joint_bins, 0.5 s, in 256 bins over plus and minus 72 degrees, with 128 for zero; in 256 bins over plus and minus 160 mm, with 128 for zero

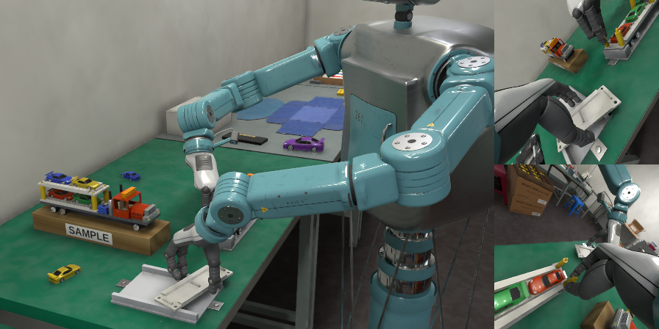R joints 75 18 -74 78 84 -58 -28, 531 23 63, 0 3 -100, 17 99 3, 4, tips 16 32 124, 17 57 126, 6 45 63. L joints 84 40 -90 71 104 -45 -37, 606 199 33, 0 0 -100, -54 84 0, 64, tips 15 -7 124, 24 -87 125, 6 -87 125. Torso joints 265. Base. Camera 797 1048 589, -30 -88 -36, -95 32 1

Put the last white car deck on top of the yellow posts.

136 132 129 133 131 122 136 20 128 127 128 128 132 127 128 126 131 127 127 128 127 128 128 127 127 128 122 128 128 136 128 128 136 128 127 128 128 128
